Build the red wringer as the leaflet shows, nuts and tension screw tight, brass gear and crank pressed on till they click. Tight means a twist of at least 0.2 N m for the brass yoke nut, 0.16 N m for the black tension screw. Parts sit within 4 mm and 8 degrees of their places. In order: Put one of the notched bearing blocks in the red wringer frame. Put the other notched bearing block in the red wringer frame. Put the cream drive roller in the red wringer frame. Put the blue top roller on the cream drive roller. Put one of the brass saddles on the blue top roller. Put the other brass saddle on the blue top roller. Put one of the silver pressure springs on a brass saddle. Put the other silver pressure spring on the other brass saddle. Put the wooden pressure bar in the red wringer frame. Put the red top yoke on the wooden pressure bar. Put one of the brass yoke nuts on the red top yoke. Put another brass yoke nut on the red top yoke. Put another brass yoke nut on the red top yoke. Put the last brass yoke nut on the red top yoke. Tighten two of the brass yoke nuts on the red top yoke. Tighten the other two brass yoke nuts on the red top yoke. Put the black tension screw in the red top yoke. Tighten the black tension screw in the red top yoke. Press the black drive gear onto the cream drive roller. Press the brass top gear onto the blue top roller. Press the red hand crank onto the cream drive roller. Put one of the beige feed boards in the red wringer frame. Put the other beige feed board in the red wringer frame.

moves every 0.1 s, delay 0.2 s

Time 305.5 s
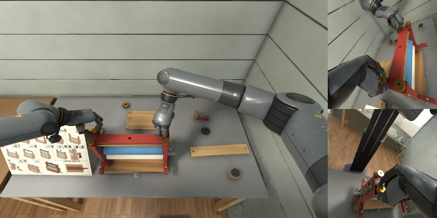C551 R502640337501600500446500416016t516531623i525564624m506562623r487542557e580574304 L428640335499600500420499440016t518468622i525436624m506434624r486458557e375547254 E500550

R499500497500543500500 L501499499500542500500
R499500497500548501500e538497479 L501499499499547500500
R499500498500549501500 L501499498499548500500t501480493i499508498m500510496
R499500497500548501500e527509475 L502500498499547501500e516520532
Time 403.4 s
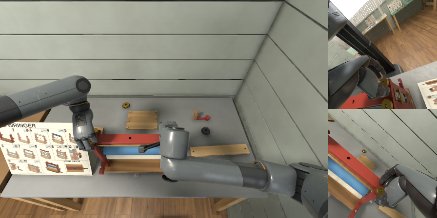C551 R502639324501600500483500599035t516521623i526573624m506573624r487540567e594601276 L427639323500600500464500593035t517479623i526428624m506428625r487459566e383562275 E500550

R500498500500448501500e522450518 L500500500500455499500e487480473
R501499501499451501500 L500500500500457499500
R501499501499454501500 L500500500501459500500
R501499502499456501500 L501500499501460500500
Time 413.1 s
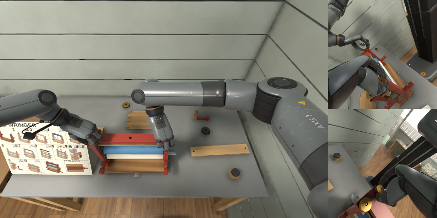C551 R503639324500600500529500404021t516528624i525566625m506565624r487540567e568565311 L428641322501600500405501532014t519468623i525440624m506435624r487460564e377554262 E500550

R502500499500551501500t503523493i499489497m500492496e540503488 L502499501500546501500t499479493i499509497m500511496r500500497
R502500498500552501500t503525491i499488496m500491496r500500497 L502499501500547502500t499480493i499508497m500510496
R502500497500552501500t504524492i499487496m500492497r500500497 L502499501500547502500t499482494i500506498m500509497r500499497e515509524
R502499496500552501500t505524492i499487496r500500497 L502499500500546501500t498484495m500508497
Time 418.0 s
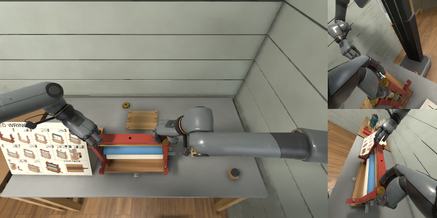C551 R502639323501600500408501539035t517521623i526572624m506573624r487540567e607573286 L428639323499600500405499533036t517480623i526428624m506427625r487460567e376553261 E500550

R500498501499459500500 L501500499501464499500
R499498500499457500500 L500500499501463500500
R499498499499454500500 L501500499501465500500
R499499500499451500500 L502500499501471500500
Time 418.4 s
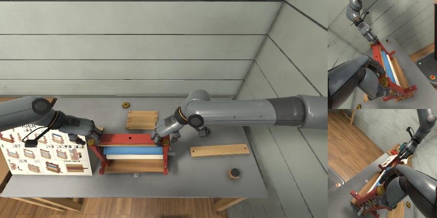C551 R503639324501600501405501469035t517521623i526572624m506573624r487540567e598561299 L428640323500600499405499469036t517480623i526428624m506427625r487460567e374542250 E500550

R499499500499449500500 L503500499501480499500
R498499500499448499500 L502503498501491499500
R498500500499447499500e454500518 L501504499t500496500i500504500m500505500
R498500500499447499500 Lt500490500i499510500m500511500
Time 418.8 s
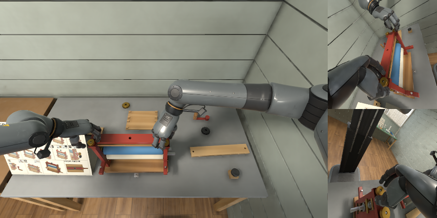C551 R503639324499600501451500413035t517521623i526572624m506573624r487540567e582565307 L428640322500600499423499436036t517480623i526428624m506427625r487460567e374538246 E500550

R498499500500452499500 L500501500t500489500i499510500
R499499500500463499500 Lt501495500i500502500m500502499r500500499
R500501499500476499500e482496504 L500500499500504500500t501490497i500502498m500504497r500500497
R501503499500489499500 L499501499500513500500t502483494i500505497m500508495
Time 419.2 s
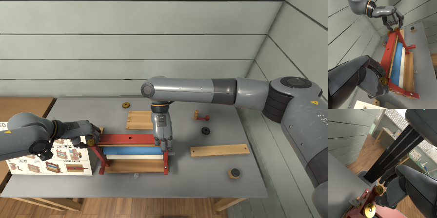C551 R502638324499600500523500403035t517521623i526572624m506573624r487540567e567564311 L429641322500600500424500436020t516471623i525437625m506435625r487460567e374539246 E500550

R500504500t500505500i500496500m500495500 L499501500500523501500m500510496r500500497
L500500501499531501500t501483494i499509498m500513496r500500497
R500501500i500496500m500495500 L501499501499536500500t501482494i499510498m500514496r500500497e501517518
Rt500504500i500496500m500495500 L500499501500541500500r500500497
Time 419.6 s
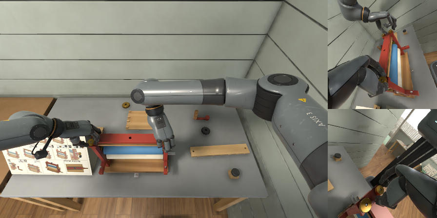C550 R502639324500600500537500407034t517522623i526572624m506572624r487540567e564564312 L428641322499600500413499451016t518467622i525437623m506434624r487460564e374540248 E500550

R501501500500501500500i500496500m500495500 L500500501500544500500t500480493m500512495r500500497
R501501500500509500500t500503500i500496500m500495500 L500500501499546500500i499508497
R501500500500521500500t500503500i500496500m500495500 L501500501499546501500m500511495r500499497e511523532
R502500500500535500500t500504500i500501500m500495500 L501500501500546501500
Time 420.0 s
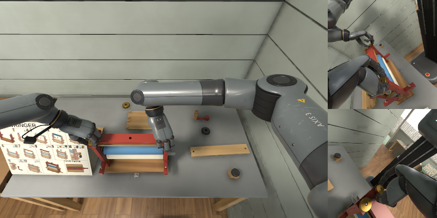C551 R502640324500600500537500407023t517527623i525567624m506565625r487540567e565564312 L428641322500600500400500510015t518469623i525439624m506436624r487460560e375549257 E500550

R502500500500546501500t500499500i500501500m500495500 L501500500500547501500
R502500499500551501500t501503499i500497499m500499499e541501488 L501499500500547502500i500507498r500499499
R503500498500552500500t502513497i499491498m500496498r500500498 L501499500500546502500
R502499498500553500500t503523493i499488497m500492496r500500497 L501499500500546501500
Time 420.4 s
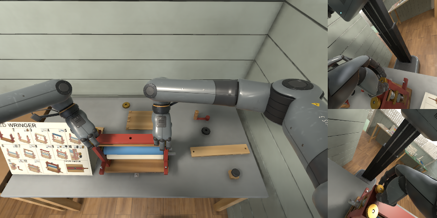C551 R502640324500600500479500402019t516527624i525566625m506560625r487540567e579565307 L428641323501600500437501578015t518469623i525439623m506436624r487459557e382560272 E500550

R501499498500552501500t504526491i499487496m500488494e543492479 L501499500500545501500e513505519
R501499498501549501500r500500497 L501499499500537501500
R501500498501547501500t505525491i499487496m500488494r500500497 L502499499500526501500
R501500497501544501500 L502499498501516501500
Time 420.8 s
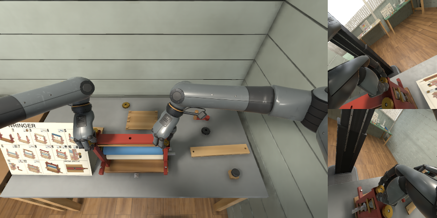C551 R502640324501600500415501447015t515530623i525564624m506560624r487540564e596562299 L427641323501600499499501600015t518469623i525439624m506436624r487458557e387563279 E500550

R500500497500541501500m500488495r500500497 L501499498501507501500
R500500497500539501500 Lt499479492m500510496r500499500
R499500496501540501500
R499500496501543500500r500501498
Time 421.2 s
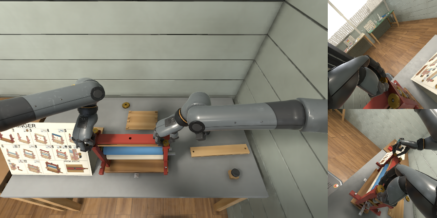C551 R503640324501600499400501509015t515530623i525564624m506559624r487540560e606564291 L427641323501600499519501598015t518469623i525439624m506436624r487458557e388563280 E500550

R499500496501547500500
R498500497501551500500
R498500497501552501500t506525491r500501498
R498501498501552500500e467545494
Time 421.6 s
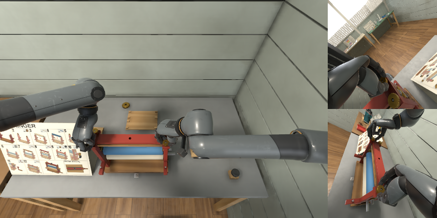C551 R502640323501600499422502563015t514530623i525563624m506559624r487541558e607578283 L427641323501600499519501598015t518469623i525439624m506436624r486457557e387563280 E500550

R498501498501546500500
R498500499501535499500 Lt498479492
R497500499501528499500
R498501499501526500500e471517501
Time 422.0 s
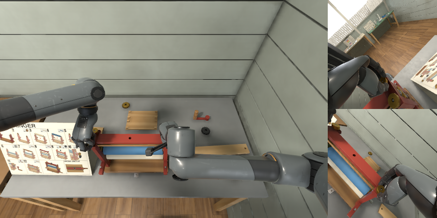C551 R503640324499600499486501599015t514530623i525563624m506559624r487542557e595597279 L427640324500600499519500598015t518469623i525439624m506436624r486457557e387563280 E500550

R498500499500526500500
R498500500500526499500t508526491r500501500
R498499500500519499500
R498499499500509500500
